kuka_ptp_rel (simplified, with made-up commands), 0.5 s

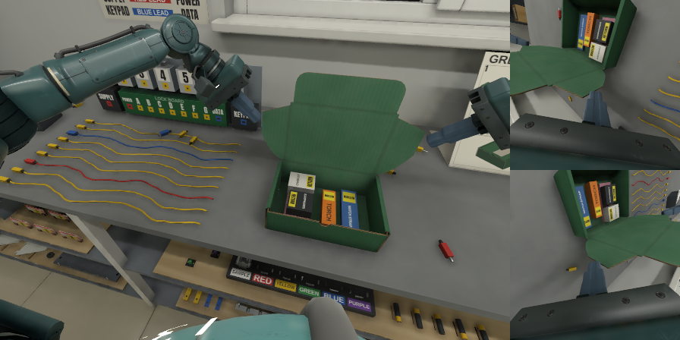R joints 103 53 -102 79 -49 64 -160, 566 -225 181, 18 63 -75, -2 77 64, 0. L joints 88 46 -79 83 113 -67 38, 564 143 181, 17 -63 -76, 0 77 -64, 0. Torso joints 255. Base. Head 15 43. Camera 110 21 449, 71 19 -68, 26 -97 0

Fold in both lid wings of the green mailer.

R: PTP_REL {A1 3.01, A2 2.84, A3 -2.77, A4 7.15, A5 -0.67, A6 -2.75, A7 3.49}
L: PTP_REL {A1 0.77, A2 2.69, A3 -1.11, A4 6.91, A5 -0.65, A6 2.13, A7 4.18}
SET_torso({t1 -1.2})
